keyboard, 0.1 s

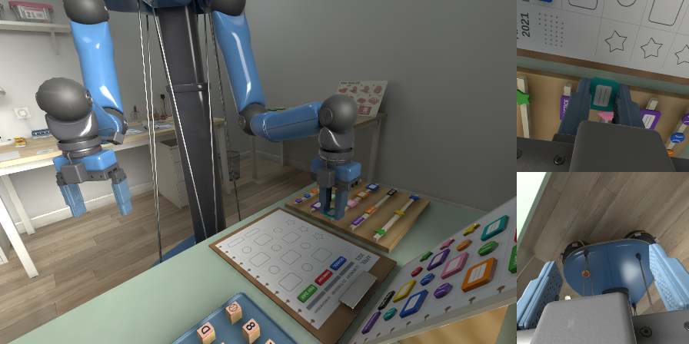R -346 246 452, 0 100 0, -100 0 5, 94. L 157 304 496, 1 100 0, -67 0 74, 27. Base. Camera 362, -2 37 93, 100 5 0

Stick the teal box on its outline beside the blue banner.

L> a11 f3 s21 x27
